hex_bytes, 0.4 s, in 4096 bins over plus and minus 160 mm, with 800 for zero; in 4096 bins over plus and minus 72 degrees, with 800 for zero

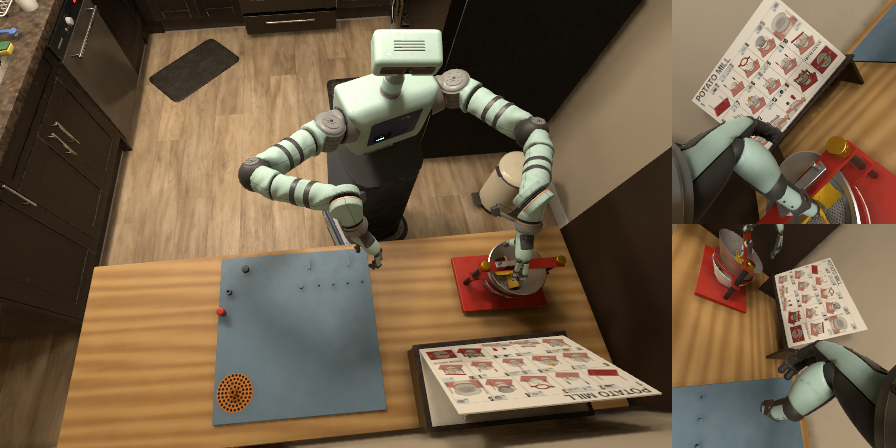R 72 920 336, -12 99 -8, 74 4 -67, 40, tips 13 13 104, 17 66 105, 3 65 105. L 480 955 333, 3 100 -4, -4 4 100, 81, tips 12 11 103, 18 -89 104, 4 -89 105. Base. Camera 1207, -1 90 43, 100 1 0

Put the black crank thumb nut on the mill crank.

7FC8038038008008008178008008008008008008008008007FE7FA7FB8008008000008008008008008008008008008008087BC748
